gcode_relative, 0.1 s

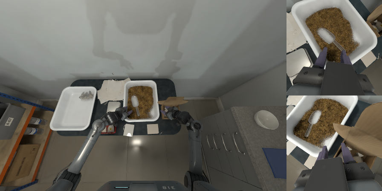R 443 -182 166, 49 42 -77, 65 -76 0, 46. L 440 127 167, 50 -41 -77, -63 -77 0, 46. Base. Head 0 66. Camera 220 0 962, 41 0 -91, 0 -100 0

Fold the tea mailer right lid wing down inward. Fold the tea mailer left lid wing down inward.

M100 (base) -5.3 -29.6 0.0
